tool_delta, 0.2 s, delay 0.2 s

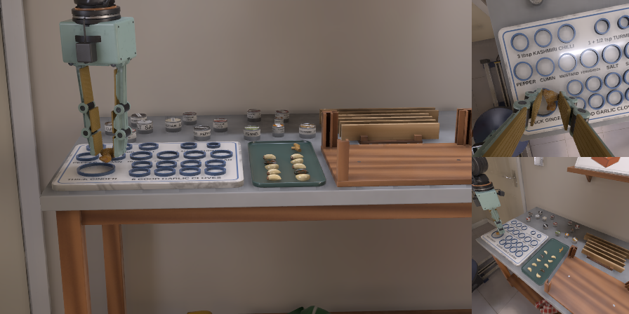R -257 407 1447, 2 100 1, 95 -1 -30, 37. Camera 472, 0 29 96, 100 1 0

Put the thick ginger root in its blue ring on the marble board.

R483481514502498500497
